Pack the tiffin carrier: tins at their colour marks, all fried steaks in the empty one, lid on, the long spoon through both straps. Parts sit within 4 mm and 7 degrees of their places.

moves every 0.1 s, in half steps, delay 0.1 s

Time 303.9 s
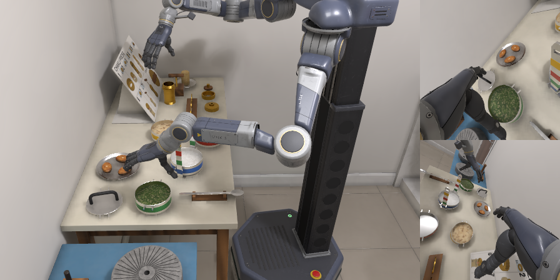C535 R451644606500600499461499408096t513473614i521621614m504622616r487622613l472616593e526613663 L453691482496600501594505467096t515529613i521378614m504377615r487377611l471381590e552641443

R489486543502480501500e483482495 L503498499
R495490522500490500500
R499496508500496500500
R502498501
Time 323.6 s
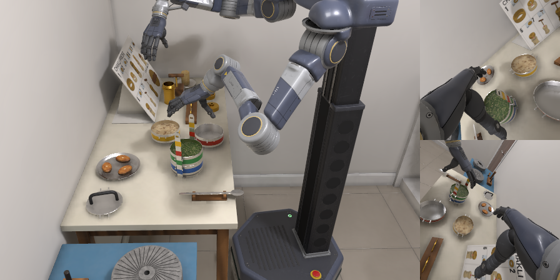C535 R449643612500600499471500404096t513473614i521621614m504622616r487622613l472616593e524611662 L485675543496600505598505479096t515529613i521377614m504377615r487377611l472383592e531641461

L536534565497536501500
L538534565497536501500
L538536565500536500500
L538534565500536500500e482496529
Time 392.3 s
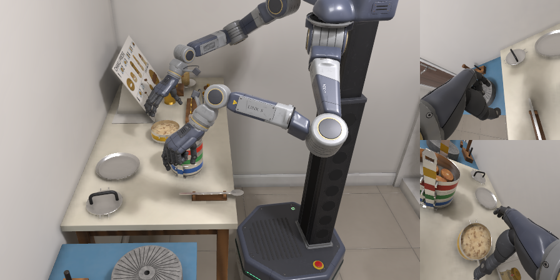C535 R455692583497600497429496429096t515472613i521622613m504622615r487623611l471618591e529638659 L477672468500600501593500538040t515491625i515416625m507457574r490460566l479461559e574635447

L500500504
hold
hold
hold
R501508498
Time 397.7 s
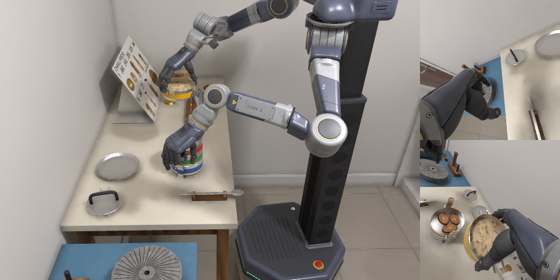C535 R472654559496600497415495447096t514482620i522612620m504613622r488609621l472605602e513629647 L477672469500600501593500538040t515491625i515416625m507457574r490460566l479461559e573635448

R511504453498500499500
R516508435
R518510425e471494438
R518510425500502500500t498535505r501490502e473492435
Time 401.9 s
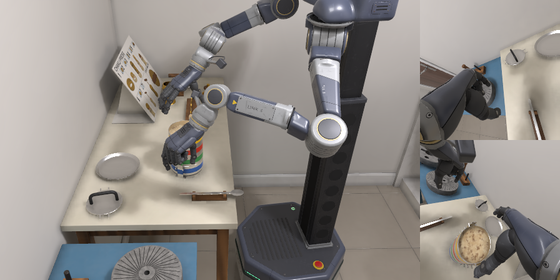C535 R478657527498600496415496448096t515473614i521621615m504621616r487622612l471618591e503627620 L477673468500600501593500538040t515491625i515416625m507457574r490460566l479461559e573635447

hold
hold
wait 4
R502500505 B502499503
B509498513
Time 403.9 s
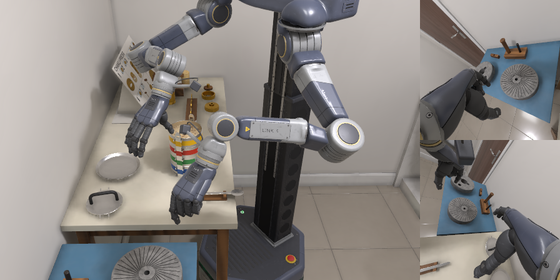C535 R460658468500600496449496414096t515473614i521621615m504621616r487622612l471618591e437627560 L486673415500600501564499577040t515491625i515416625m507457574r490460566l479461559e582635443

B508498512
hold
hold
hold
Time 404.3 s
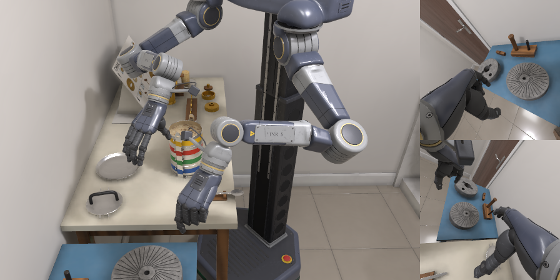C535 R460657464500600496452496412096t515473614i521621615m504621616r487622612l471618591e435627557 L489672413500600501562500579040t515491625i515416625m506457574r490460566l479461559e583635443

hold
L496502498
hold
hold
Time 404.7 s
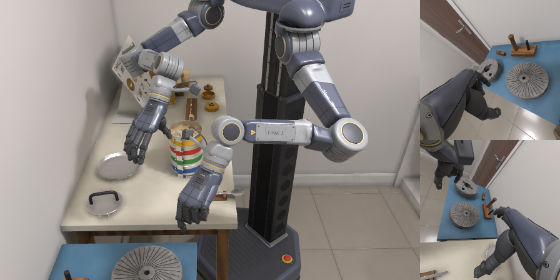C535 R460657464500600496452496412096t515473614i521621615m504621616r487622612l471618591e436627557 L488673412500600501562500579040t515491625i515416625m506457574r490460566l479461559e582635442

hold
hold
hold
Rt500500501i500498502m500500501r500499500
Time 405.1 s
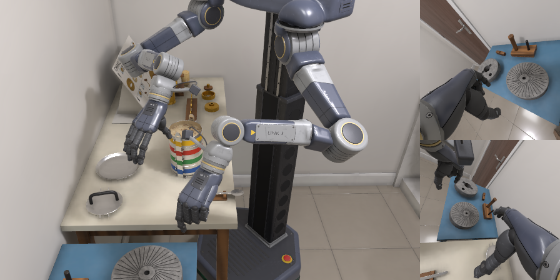C535 R460657465500600496452496412096t515473614i521621615m504621616r487622612l471618591e435627557 L489672413500600501562500579040t515491625i515416625m506457574r490460566l479461559e583635442

Rt501504504i501494505m500497503r500485504l501495504
Rt500509506i502489507m501491506r500444499l502471515
Rt502512507i502487508m502487508r502428475l505435504
Rt501510505m502489506r503443451l507430472
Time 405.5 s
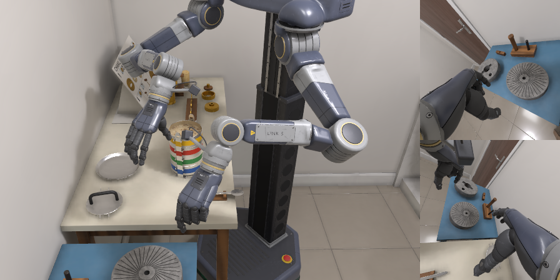C535 R460657464500600496452496412096t515479619i523613621m505615620r487581615l473598603e435627557 L488673412500600501562500579040t515491625i515416625m507457574r490460566l479461559e583635442

Rt500506503r503475458l506456455
Rt499503501l503487469
Rr500499495l500500488
Rt499503501i500496501m500497500r500500498l500501495
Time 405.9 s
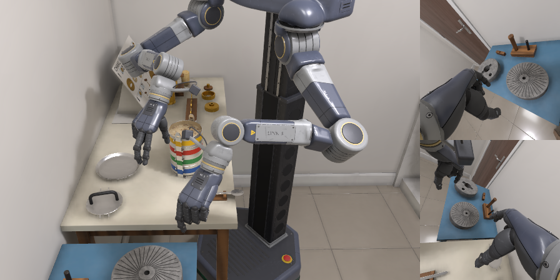C535 R460657465500600496452496412096t516487623i523606624m506607625r490540567l479538563e435627557 L489673413500600501562500579040t515491625i515416625m507457574r490460566l479461559e583635442

R493504506500496500500t500511501i500485501m500488500
R480512511500492500500t500511501i500485501m500487500
R459528520500484500500t500512500i501489500m500487500
R439542527502476501500t500512500i501489500m500488500
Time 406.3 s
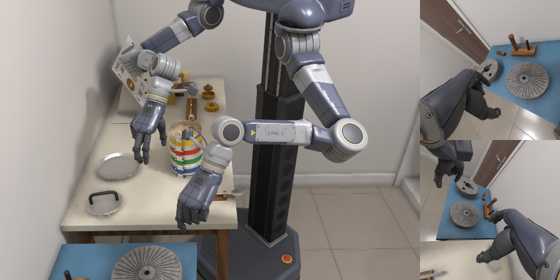C535 R457659466500600496456496410079t515498624i523591625m506595625r490540566l479539559e434629563 L489673412500600501562500579040t515491625i515416625m506457574r490460566l479461559e583635442

R424552533502470501500t500513500i500488500m500488500
R416558537502468501500t500513500i500489500m500488500e489510573
R416560537500466500500t500511500i500489500m500488500e491504563
R416560537502464501500t500510500i500495500m500490500
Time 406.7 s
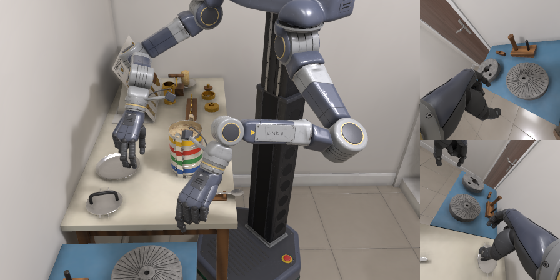C535 R440672472501600498477498403049t515514624i524577626m506579625r490540566l479539559e432632578 L488673413500600501562500579040t515491625i515416625m507457574r490460566l479461559e583635442

R416558537502464501500t500502500i500496500m500495500
R416558537501466503500t500503500m500497500
R419556534501468503500t500501500i500498500m500499500
R427552531502470501500t501511498i499494499m500495499r500500499l500500499
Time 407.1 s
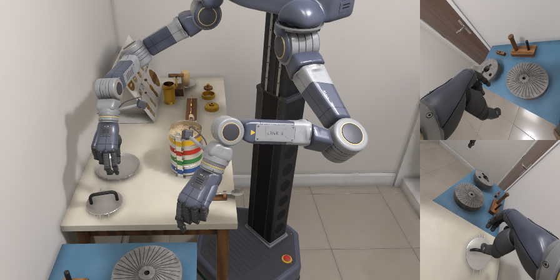C535 R421685480500600499503499400037t515520624i524572626m506571625r490540566l479539559e432633582 L488673413500600501562500579040t515491625i515416625m507457574r490460566l479461559e583635442

R447538524500476500500t500502500i500499500m500499500r500500501l500499500
R468524515499484502500i500501500m500501500r500500501
R486510507l501500501
R498502506501496503500
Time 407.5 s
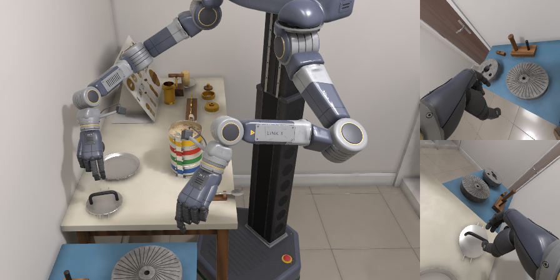C535 R410693484500600500518499402032t515523624i524570625m506570625r490540566l478539559e433634580 L488673413500600501562500579040t515491625i515416625m507457574r490460566l479461559e583635442

hold
R501498503500500500500
hold
R501506498
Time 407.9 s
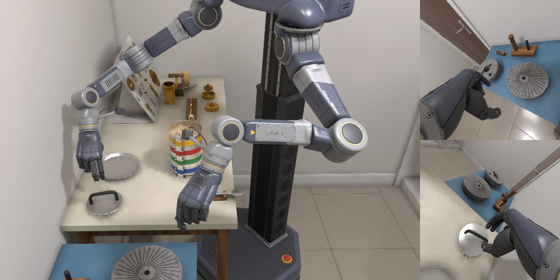C535 R410693484500600500519500402033t515522624i524571625m506571625r490540567l479539560e433634580 L488673413500600501562500579040t515491625i515416625m506457574r490460566l479461559e583635442

R501514492500498500500
R500530485
R499546480500496500500e510504461
R499554487e511506461
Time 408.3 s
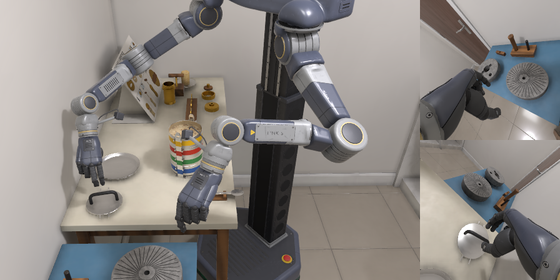C535 R410699481501600500521500402033t515522624i524571625m506571625r490540567l479539560e435635574 L488673413500600501562500579040t515491625i515416625m507457574r490460566l479461559e583635442

R500554496
R502544501
R503530503
R501514503
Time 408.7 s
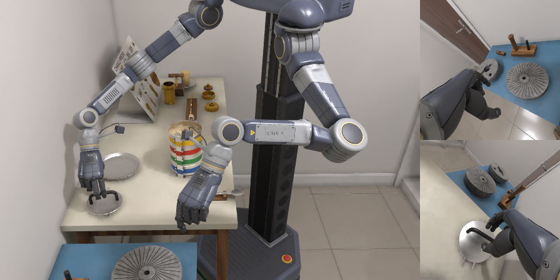C535 R410709480500600500521500402033t515522624i524571625m506571625r490540567l479539560e437638570 L488673413500600501562500579040t515491625i515416625m507457574r490460566l479461559e583635442

hold
hold
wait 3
R502496501
hold
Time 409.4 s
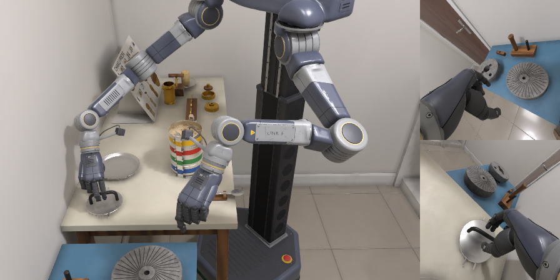C535 R410710480500600500521500402033t515522624i524571625m506571625r490540567l479539560e438638569 L488673413500600501562500579040t515491625i515416625m507457574r490460566l479461559e583635442

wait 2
R500500504t500506500i500495500m500496500
R502502505
Rt500505500i500495500m500496500
Rt500505500i500495500m500496500
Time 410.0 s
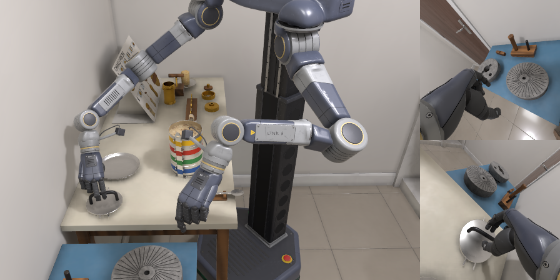C535 R410710480500600500521500402024t515527624i524566625m506567625r490540567l479539560e438638570 L488673413500600501562500579040t515491625i515416625m507457574r490460566l479461559e583635442

Ri500495500m500496500
R501498503t500504500i500495500m500496500
Rt500504500i500495500m500496500
Rt500504500i500495500m500496500
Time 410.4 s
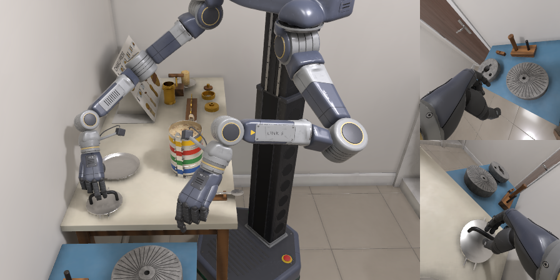C535 R410710480500600500521500402013t516533624i524559626m506562625r490540567l479539560e438638570 L488673413500600501562500579040t515491625i515416625m507457574r490460566l479461559e583635442

Rt499505500i500494500m500496500
Rt499501500i500499500m500496501
Rt500500499m500496500
Rt500500499
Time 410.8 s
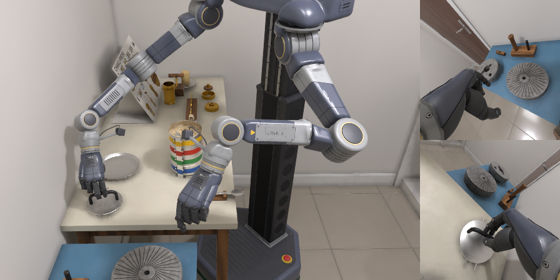C535 R410710480500600500521500402009t515534625i524557626m506558626r490540567l479539560e438638570 L488673413500600501562500579040t515491625i515416625m507457574r490460566l479461559e583635442

Rt501509497i499494498m500498498r500500499l500500499
Rt501517495i498491497m500496497r500500497l500500497
Rt502521494i498490497m499494497
Rt502519494i498490497m499493497r500500497l501500497
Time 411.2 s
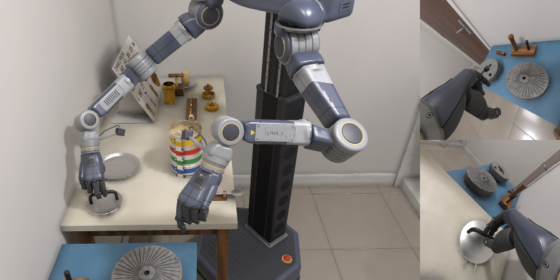C535 R410710480500600500521500402006t515536624i524556626m507558625r490540565l479539558e438638570 L488673413500600501562500579040t515491625i515416625m507457574r490460566l479461559e583635442

R501496503r500500497
R501488503t502517494i498489496m500492496r500500497l501501498
R501474503r500500497l500500498
R504450502500502500500
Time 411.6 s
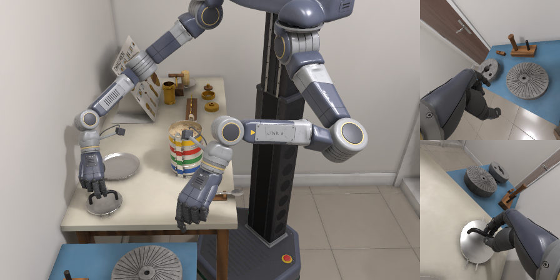C535 R410709480500600500521500402006t515536624i524556626m506558625r490540561l479540555e437637571 L488673413500600501562500579040t515491625i515416625m507457574r490460566l479461559e583635442

R509428499500506500500r500501497l500500498
R519412491500516500500e477470530
R530406484500526500500e474464526
R535404482500530500500r500501498l500501498e477464519
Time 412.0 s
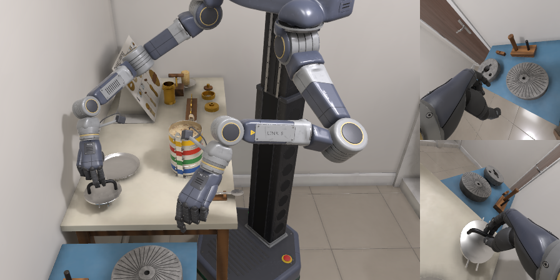C535 R413693478500600500513500401006t515536624i524556626m507558625r490541558l479540553e432632577 L488673413500600501562500579040t515491625i515416625m507457574r490460566l479461559e583635442

R536406480500532500500e480462507
R536406480500534500500e480458496
R536408480500534500500t503517494r499501499l500501499e482458486
R534414481499530497500e484458481
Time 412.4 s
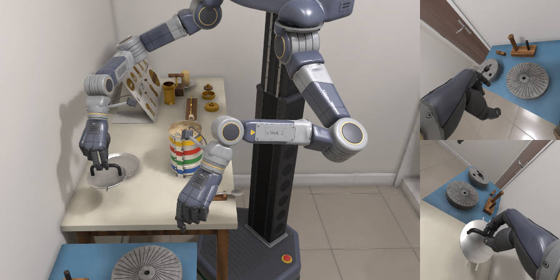C535 R420672474499600500488500401006t515536624i524556626m507558625r490541557l478541551e428623577 L488673413500600501562500579040t515491625i515416625m507457574r490460566l479461559e583635443

R530424484499526497500e488462476
R521446491500518500500e493474480
R513468495500512500500
R506484500
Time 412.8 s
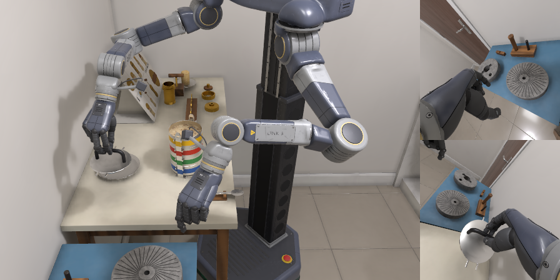C535 R426658471499600500472500404006t515536624i524556626m507558625r490542556l478542551e426617574 L489673413500600501562500579040t515491625i515416625m507457574r490460566l479461559e583635442

hold
hold
hold
hold
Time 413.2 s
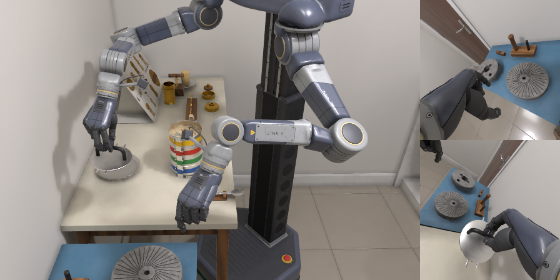C535 R426657471500600500470500404006t515536624i524556626m507558625r490542556l478542551e426617574 L488673413500600501562500579040t515491625i515416625m507457574r490460566l479461559e583635442

hold
R501500503
hold
R501500503
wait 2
B499500500
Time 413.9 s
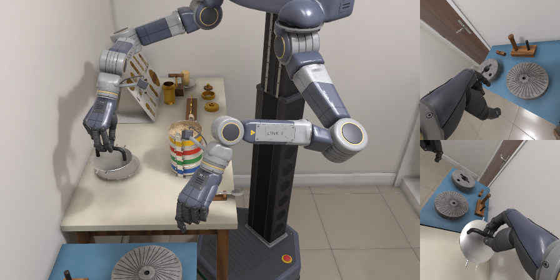C535 R426658470500600500471500404006t515536624i524556626m507558625r490542556l478542551e426617574 L488673413500600501562500579040t515491625i515416625m506457574r490460566l479461559e583635442

B494496500
B484488499
Rt503517494i497488495m499492497r500501500 B472480499
B462473498
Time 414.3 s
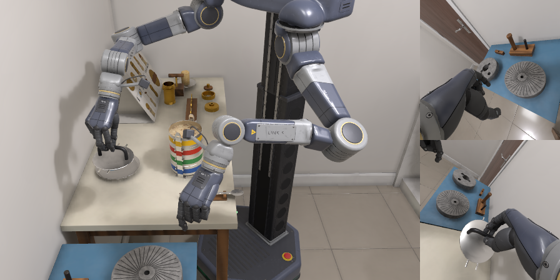C535 R428658477500600500470500404006t515536624i524556626m507558625r490542556l478542551e428617582 L490674419500600501562499579040t515491625i515416625m506457574r490460566l479461559e585635450

B455468498
B451466498
B451466498
B455468498
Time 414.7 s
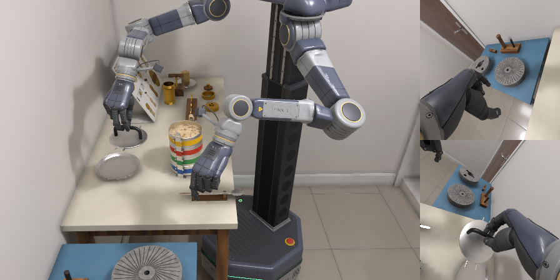C535 R436657504500600499470499405006t515536624i524556626m506557625r490543556l478542551e436617607 L498672446500600500562500578040t515491625i515416625m506457574r490460566l479461559e592635474

B461472498
B470479499
B480486499
B491494499
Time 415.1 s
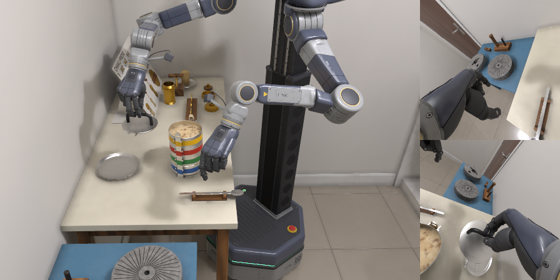C535 R440657521500600499469499405006t515536625i524555626m506557625r490543556l478542551e442617623 L502672462500600500563500578040t515491625i515416625m507457574r490460566l479461559e596635490

hold
hold
hold
hold
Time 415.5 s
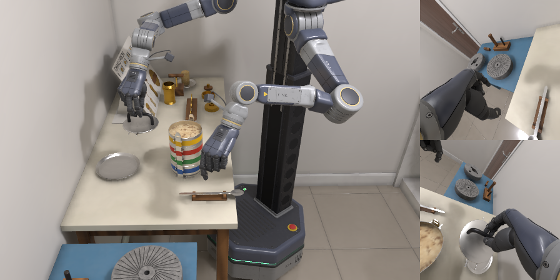C535 R440658519500600500469500405006t515536625i524555626m506557625r490543556l478542551e442617623 L502673461500600501563499578040t515491625i515416625m507457574r490460566l479461559e596635490

hold
hold
hold
hold
